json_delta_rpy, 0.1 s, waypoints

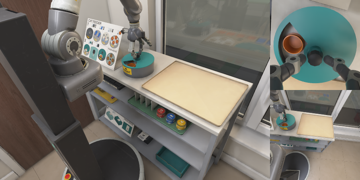R 534 52 125, 0 -1 -100, 99 15 0, 38, tips 0 -32 176, 30 125 157, 0 30 178, -30 124 157. Base. Camera -212 -649 649, 54 56 -63, 66 -75 -9

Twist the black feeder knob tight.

{"arm": {"position": {"x": -0.2, "y": 0.0, "z": 0.5}, "rotation": {"roll": 0.4, "pitch": 0.3, "yaw": 24.9}, "grip": 0.20, "thumb": {"thumb_x": 0.0, "thumb_y": 4.0, "thumb_z": 0.0}, "index": {"index_x": 0.0, "index_y": 0.7, "index_z": -0.3}, "middle": {"middle_x": 0.0, "middle_y": -5.0, "middle_z": 0.0}, "ring": {"ring_x": 0.0, "ring_y": -0.6, "ring_z": 0.7}}}
